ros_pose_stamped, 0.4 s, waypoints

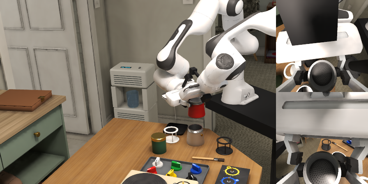R 574 -48 145, -5 98 -21, 100 5 0, 65. L 575 -42 172, -4 -69 -72, -100 7 -1, 75. Camera 1516 1182 789, -44 -82 -35, -87 50 -7
right_pose: {position: {x: 0.5742, y: -0.0483, z: 0.1450}, orientation: {x: -0.534, y: -0.564, z: -0.434, w: 0.456}}
right_gripper: {position: 0.0648}
left_pose: {position: {x: 0.5748, y: -0.0422, z: 0.1724}, orientation: {x: 0.632, y: -0.680, z: 0.256, w: 0.270}}
left_gripper: {position: 0.0747}

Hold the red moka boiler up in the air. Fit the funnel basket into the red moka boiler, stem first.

right_pose: {position: {x: 0.5742, y: -0.0484, z: 0.1453}, orientation: {x: -0.535, y: -0.563, z: -0.433, w: 0.457}}
right_gripper: {position: 0.0549}
left_pose: {position: {x: 0.5742, y: -0.0384, z: 0.1764}, orientation: {x: 0.632, y: -0.680, z: 0.256, w: 0.270}}
left_gripper: {position: 0.0798}
